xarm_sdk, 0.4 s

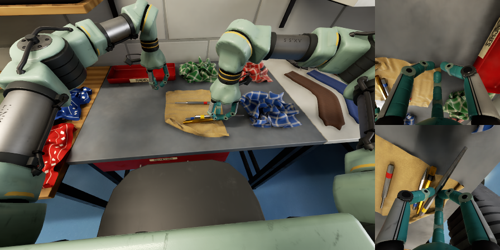R 430 -147 834, -1 0 -100, -100 7 1, 6, tips 0 -15 145, 6 7 143, -6 8 143. L 626 80 840, 0 0 -100, 75 66 0, 15, tips 0 16 146, 14 -7 147, -13 -8 147. Base. Head -5 51. Camera 102 -7 1207, 62 -5 -78, -8 -100 0
right.set_servo_cartesian([429.7, -147.4, 833.9, 179.4, 0.0, -93.8])
right.set_gripper_position(39)
right.move_thumb(0.0, -14.7, 144.6)
right.move_index(5.8, 7.4, 143.0)
right.move_middle(-6.0, 7.6, 143.1)
left.set_servo_cartesian([625.9, 79.7, 839.7, -180.0, 0.0, 131.5])
left.set_gripper_position(88)
left.move_thumb(0.0, 15.5, 146.4)
left.move_index(13.5, -7.4, 146.9)
left.move_middle(-12.9, -7.6, 146.9)
base.move(0.0, 0.0, 0.0)
head.move(-4.7, 51.4)

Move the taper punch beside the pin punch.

right.set_servo_cartesian([471.4, -119.0, 833.8, 174.2, 0.1, -94.1])
right.set_gripper_position(0)
right.move_thumb(0.0, -2.7, 138.2)
right.move_index(-4.8, -3.0, 134.3)
right.move_middle(4.4, -2.3, 134.5)
left.set_servo_cartesian([626.0, 79.8, 839.6, -180.0, 0.0, 131.5])
left.set_gripper_position(89)
left.move_thumb(0.0, 15.9, 147.2)
left.move_index(13.2, -7.8, 146.6)
left.move_middle(-13.5, -7.9, 147.0)
base.move(-0.1, 0.1, 0.0)
